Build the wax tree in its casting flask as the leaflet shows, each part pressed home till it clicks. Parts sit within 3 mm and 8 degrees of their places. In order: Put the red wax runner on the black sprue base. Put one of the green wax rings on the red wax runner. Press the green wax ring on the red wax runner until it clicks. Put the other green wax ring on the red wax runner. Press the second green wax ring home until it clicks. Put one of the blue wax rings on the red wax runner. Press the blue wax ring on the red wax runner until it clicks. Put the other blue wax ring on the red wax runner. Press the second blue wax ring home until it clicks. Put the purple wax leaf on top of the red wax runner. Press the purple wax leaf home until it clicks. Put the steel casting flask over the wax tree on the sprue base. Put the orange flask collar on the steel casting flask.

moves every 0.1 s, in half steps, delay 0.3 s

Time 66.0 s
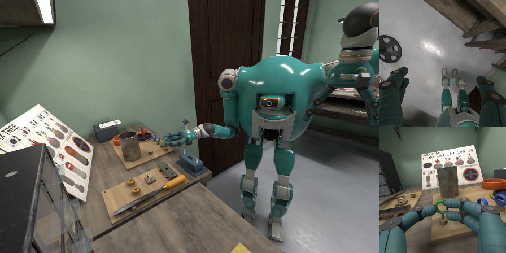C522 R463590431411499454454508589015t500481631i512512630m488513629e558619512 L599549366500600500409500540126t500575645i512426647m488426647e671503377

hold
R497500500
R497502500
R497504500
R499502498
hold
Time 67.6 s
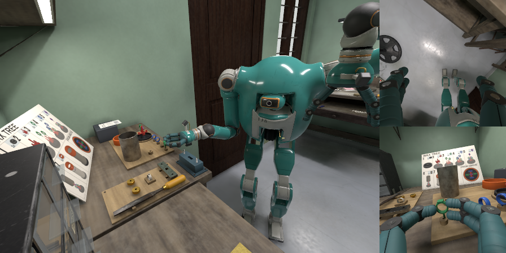C522 R463591430411499454454509588015t500481630i512513631m488514630e559619511 L599549366500600500409500540126t500575645i512426647m488426647e671503377

R500506500
Re511498495
hold
hold
hold
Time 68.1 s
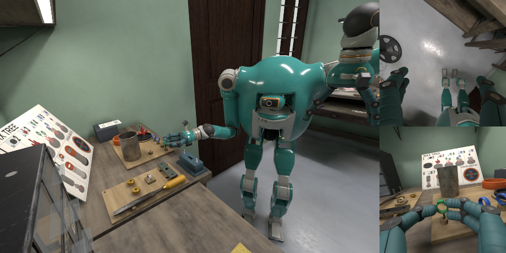C522 R463591430411499454454508588015t500481630i512513631m488514630e559619511 L599549366500600500409500540126t500575645i512426647m488426647e671503377

R498504501
R500500500
R500496500
R499494498
R499494498
R500496500
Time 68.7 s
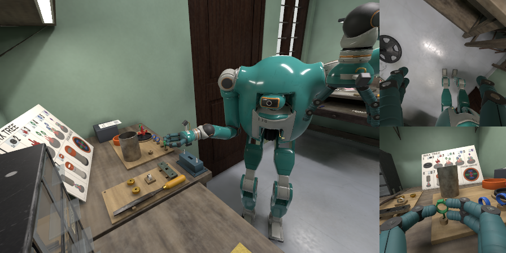C522 R463591430411499454454508589015t500481630i512513631m488514630e560618511 L599549366500600500409500540126t500575645i512426647m488426647e671503377

hold
hold
hold
R503502500496500501500
R503502500493500500500
R503502500491500501500
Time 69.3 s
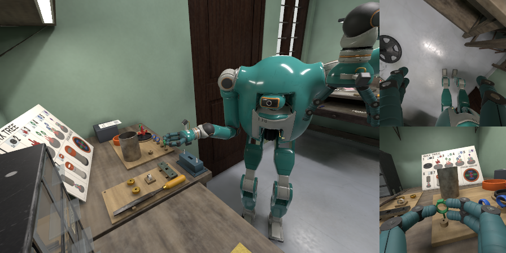C522 R463590430411499454454508589015t500481630i512513631m488514630e559618511 L599549366500600500409500540126t500575645i512426647m488426647e671503377

R503500500491500501500
R503500500494500499500
R500500500
hold
hold
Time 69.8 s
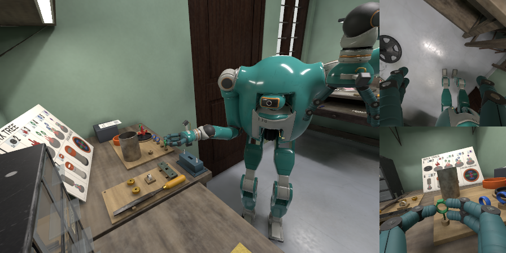C522 R463590430411496454454514588015t500481630i512513631m488514630e562618509 L599549366500600500409500540126t500575645i512426647m488426647e671503377

hold
R500502500
R498504501e493502508
R498504501e488502511
Re487502509
R499502498
hold
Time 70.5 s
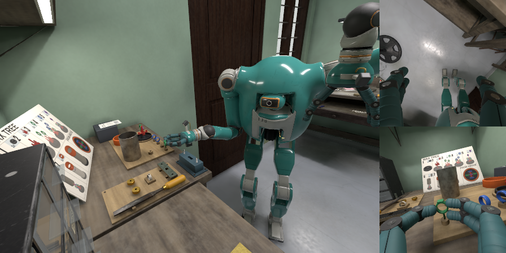C522 R463591430411496454454514588015t500481630i512513631m488514630e562618510 L599549366500600500409500540126t500575645i512426647m488426647e671503377

hold
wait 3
R502500499
hold
R502500499
R503500500
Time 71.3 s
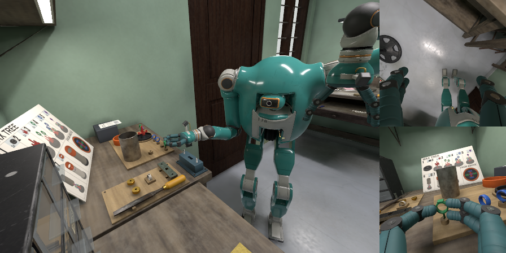C522 R463591430411496454454515588015t500481630i512513631m488514630e561618511 L599549366500600500409500540126t500575645i512426647m488426647e671503377

hold
R500500500
hold
hold
R500502500
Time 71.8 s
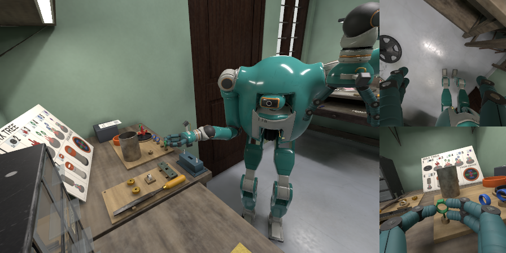C522 R464591430411496454454515588015t500481630i512513631m488514631e561618511 L599549366500600500409500540126t500575645i512426647m488426647e671503377

R500504500
R500506500
hold
hold
hold
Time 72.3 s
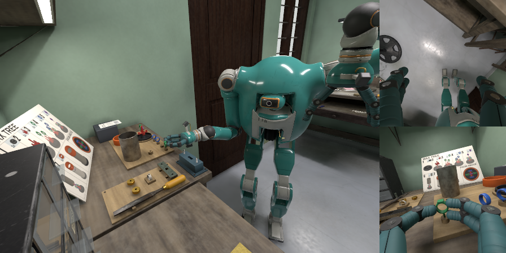C522 R463592430411496454454515588015t500481630i512513631m488514631e561618511 L599549366500600500409500540126t500575645i512426647m488426647e671503377

Rt500503499i500498499m500497499
Rt500501500i500499500m500499500
Rt500498500i500502500m500502500
Rt500497500i500503500m500503500
Rt500495500i500505500m500505500
Rt500490501i500512500m500512500
Rt500493501i500511500
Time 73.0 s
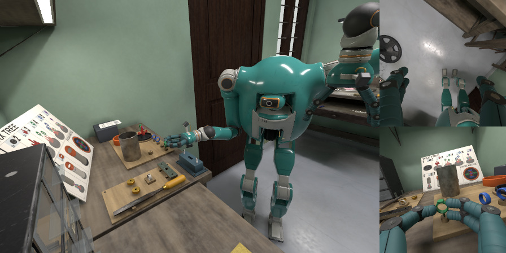C522 R463592430411496454454515588015t500481630i512513631m488514631e562618511 L599549366500600500409500540126t500575645i512426647m488426647e671503377

Rt500496500
hold
Rt500500499
hold
hold
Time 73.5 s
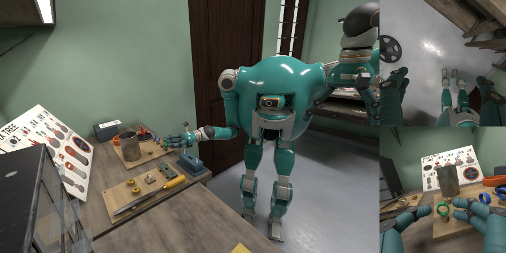C522 R463592430411496454454515588036t500472630i512525631m488525631e562618511 L599549366500600500409500540126t500575645i512426647m488426647e671503377

hold
hold
hold
hold
hold
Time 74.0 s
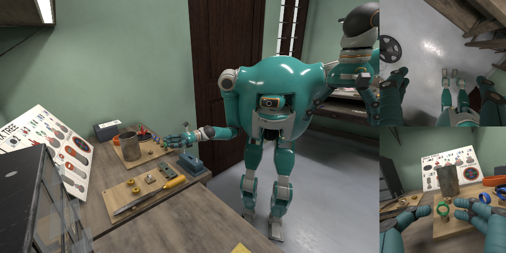C522 R463592430411496454454515588037t500472629i512526631m488527631e562618511 L599549366500600500409500540126t500575645i512426647m488426647e671503377

R508500504e503498510
R516500508e506496518
R518498511e507496520
R517494510e503498518
R511486505e494500512
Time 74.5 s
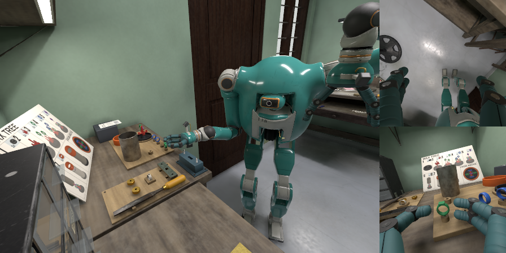C522 R464592430411496454454515588037t500472629i512526631m488527631e562618512 L599549366500600500409500540126t500575645i512426647m488426647e671503377

R503478500e486500505
R500470500e480502500
R500462500
R500460500
R499460498
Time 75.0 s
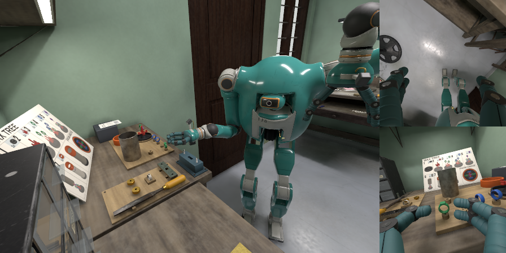C522 R468589432411496454454515588037t500472629i512526631m488527631e561618515 L599549366500600500409500540126t500575645i512426647m488426647e671503377

R500476500
hold
hold
hold
R504482499500510500500
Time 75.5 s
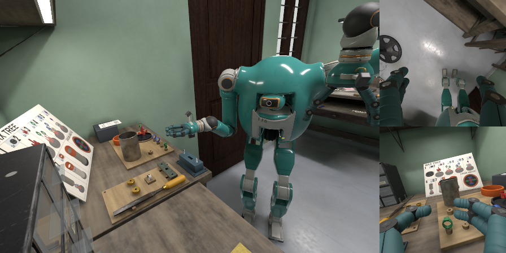C522 R467580432411496454454515588037t500472629i512526631m488527631e554619514 L599549366500600500409500540126t500575645i512426647m488426647e671503377

R510464503500522500500
R515446504500530500500
R515438504500536500500
R514440505499536498500e516488397
R514446505495536494500e494486408
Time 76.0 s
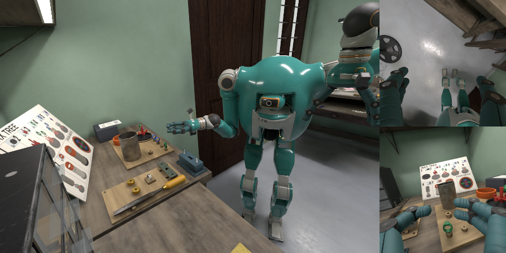C522 R468576433408496461461515591037t500472629i512526631m488527631e557619508 L599549366500600500409500540126t500575645i512426647m488426647e671503377

R511464505489532485500e475486419
R508480501483526477500e482480421
R506488501479524475500e489476421
R506488501479522475500e480474425
R504490502479522475500e482470424
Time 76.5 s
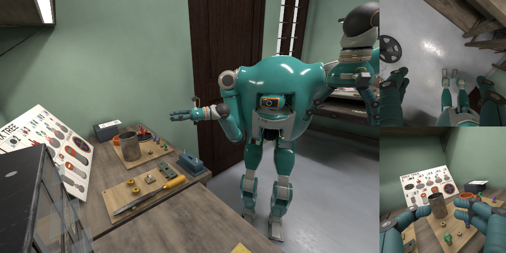C522 R472562435400503495496521598037t500472629i512526631m488527631e558616482 L599549366500600500409500540126t500575645i512426647m488426647e671503377

R503488500479522475500e494460420
R506488501479524475500
R506486501479524475500
R504488502481522474500
R502488503478522474500
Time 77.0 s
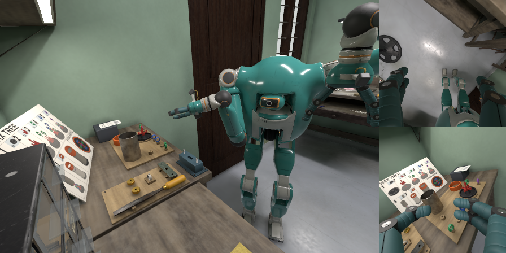C522 R473559436405527513523538590037t500472629i512526631m488527631e555608461 L599549366500600500409500540126t500575645i512426647m488426647e671503377

R502488503478524474500e497440435
R504488502479524475500e495438442
R504488502479522475500
R502488503479522475500e491438450
R502488503479522475500e507426448
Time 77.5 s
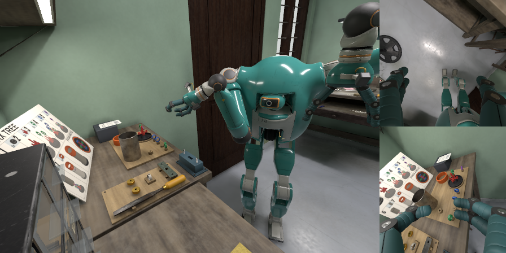C522 R475557437419553524551545573037t500472629i512526631m488527631e554593442 L599549366500600500409500540126t500575645i512426647m488426647e671503377

R502488503479524475500e515418449
R502488503479524475500e511414455
R502488503481522474500e506414461
R502488503479522475500e502412466
R504490505479522475500e500414473
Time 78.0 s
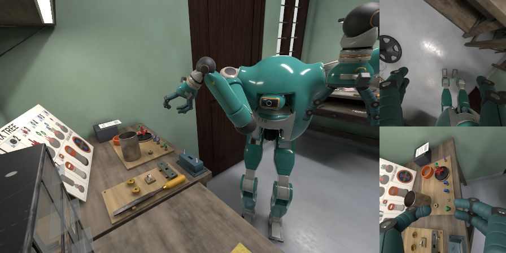C522 R476554438439575527575543550037t500472629i512526631m488527631e554574428 L599549366500600500409500540126t500575645i512426647m488426647e671503377

R504490505479522475500e495412476
R501488504479522475500e491410481
R502490506479524475500e488410487
R502488506479524475500e487410492
R502490506479522475500e486410498
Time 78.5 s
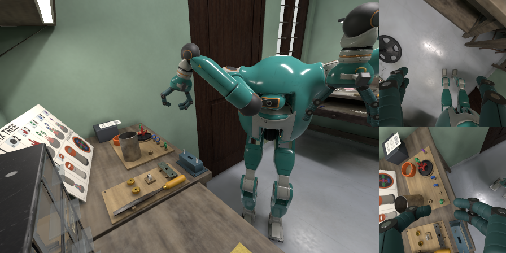C522 R478552439465591521592530525037t500472629i512526631m488527631e554550420 L599549366500600500409500540126t500575645i512426647m488426647e671503377

R502488506479522475500e482410503
R502490506481522477500e477414509
R501492504482520479500e478418514
R502494503489514485500e487450509
hold
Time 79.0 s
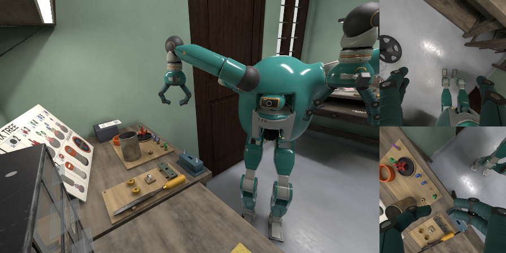C522 R479549440489599509599511502037t500472629i512526631m488527631e550525418 L599549366500600500409500540126t500575645i512426647m488426647e671503377

R500500500500500500500
hold
R500500500
hold
hold
Rt500495506i500506505m500505505
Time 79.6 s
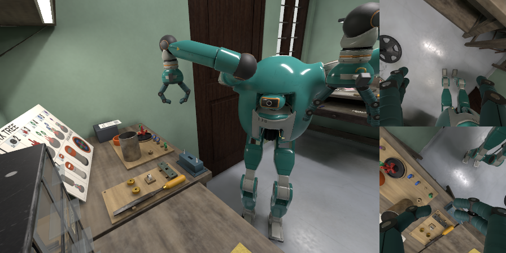C522 R479548440500600501600500492037t500472629i512526631m488527631e547515420 L599549366500600500409500540126t500575645i512426647m488426647e671503377

Rt500481515i500520514m500520514
Rt500464517i500537516m500537516
Rt500464511i500540510m500540510
Rt500470502i500528503
Ri500514499m500514499
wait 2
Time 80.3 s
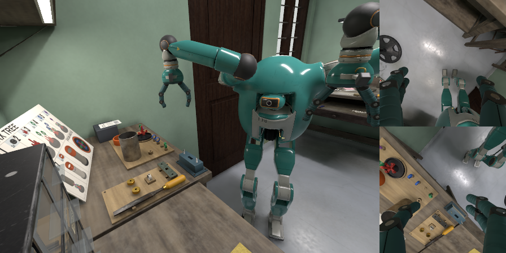C522 R479548440500600501600500492103t500441647i512560647m488560647e547515420 L599549366500600500409500540126t500575645i512426647m488426647e671503377

B501499500
B507495500
B519488500
B531480500
B541474500
B546470500
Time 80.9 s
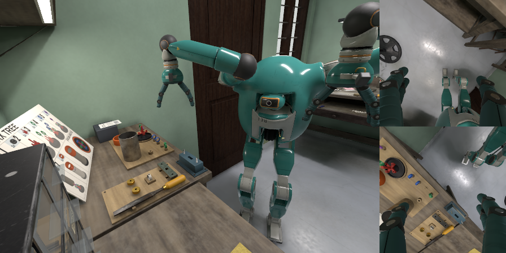C522 R479548440500600501600500492126t500425646i512574647m488574646e546515419 L598549365500600500409500540126t500575645i512426647m488426647e670503376

B546470500
B540474501
B532480501
B520487500
hold
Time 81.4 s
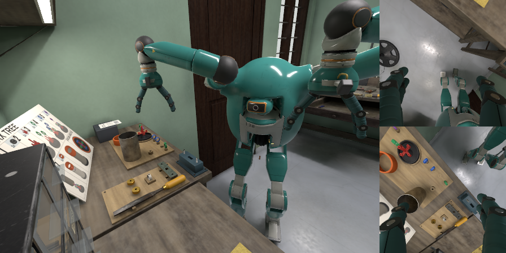C522 R456549426500600501600500492126t500425646i512574647m488574646e525515405 L576549351500600500409500540126t500575645i512426647m488426647e649503362

hold
hold
hold
hold
hold
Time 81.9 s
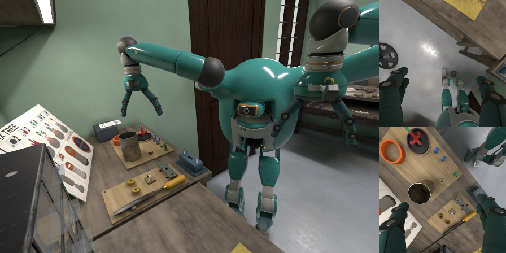C522 R447548420500600501600500492126t500425646i512574647m488574646e515515399 L567549345500600500409500540126t500575645i512426647m488426647e639503356

hold
hold
hold
hold
R504500502499500498500t500505500i500495500m500495500
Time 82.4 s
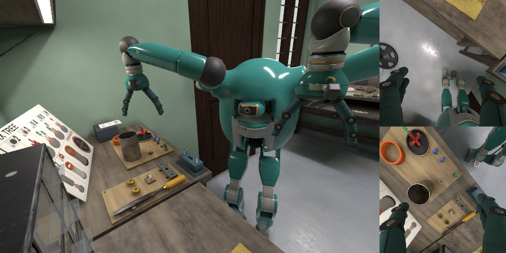C522 R448548420500600501600500492126t500425646i512574647m488574646e515515399 L567549345500600500409500540126t500575645i512426647m488426647e640503356

R509500506496500498500t500512500i500488500m500488500e506478505
R514500509493500498500i500488500m500488500e513468508
R517502513492500496500t500510500i500489500m500489500e510472507
R518504511491500494500t500507500i500489500m500489500e506472508
R519508513492500493500t500506500i500489500m500489500e508474507
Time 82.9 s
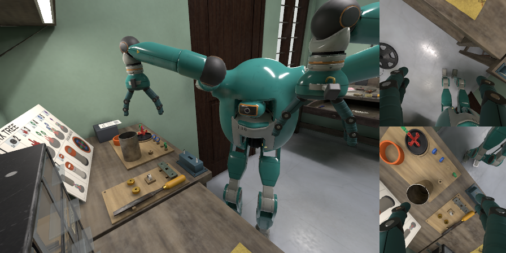C522 R448548420501600499600499492122t500430646i512568647m488569647e516513400 L567549345500600500409500540126t500575645i512426647m488426647e640503356

R523510515490500493500t500506500i500489500m500489500e511470509
R525512517490500493500t500506500i500489500m500489500e509458516
R526522518490500493500t500507500i500488500m500488500e509460516
R525530517490500493500t500508500i500488500m500488500e503476510
R519532513488500494500t500509500i500488500m500488500
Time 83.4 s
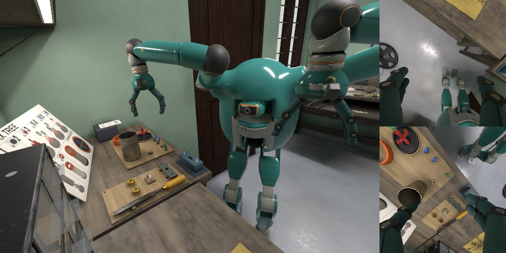C522 R454550424506599491599493492092t500443646i512551647m488552647e519505402 L567549345500600500408500540126t500575645i512426647m488426647e640503356

R517542513491500494500t500509500i500488500m500488500
R513542511494500495500t500509500i500489500m500488500
R510544507494500495500t500509500i500495500m500495500
R506540505495500496500t500511500i500495500m500495500
R506538505496500498500t500512500
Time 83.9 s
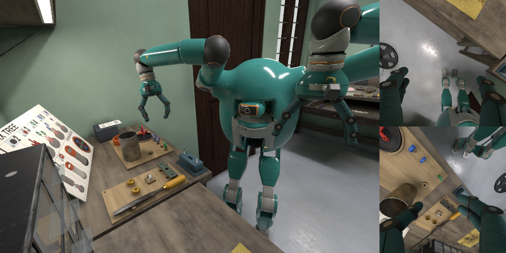C522 R460558428512597481599486493064t500454646i512534647m488535647e519500404 L567549345500600500409500540126t500575645i512426647m488426647e640503356

R505536504t500502499i500497499m500497499
R501534502499500498500t500509497i500492498m500491498
R500532500499500498500t500504499i500498500m500498500
R501530502t500512498i500494499m500494499
R501526502t500501501i500504501m500504501
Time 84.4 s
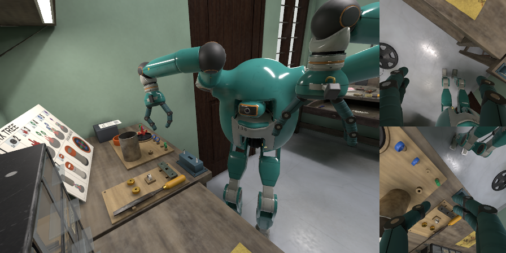C522 R462569429515596477598483494042t500468646i512527647m488527647e516505402 L567549345500600500409500540126t500575645i512426647m488426647e640503356

R503524500499500498500
R500520500
R500518500
R500516500e499504498
R500514500e496502501
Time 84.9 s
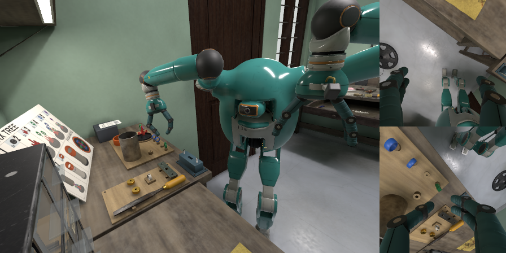C522 R463577429517596476598481494033t500474645i512524646m488524646e513509401 L567549345500600500409500540126t500575645i512426647m488426647e640503356

R500512500
R500510500
hold
hold
R500500500
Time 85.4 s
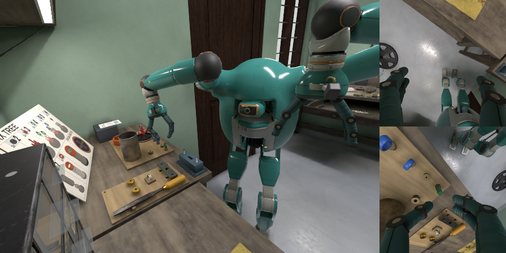C522 R463581429517595476598481494037t500473645i512526647m488526647e512511400 L567549345500600500409500540126t500575645i512426647m488426647e640503356

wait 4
R501516502
R501532502
R500532503
R498524501
R500516500
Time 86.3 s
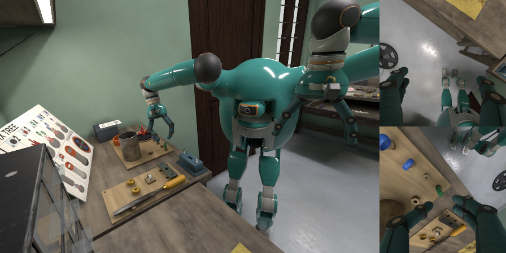C522 R463583429517595475598481494037t500473645i512526647m488526647e512512400 L567549345500600500409500540126t500575645i512426647m488426647e640503356

hold
hold
hold
Rt500510502i500493502
hold
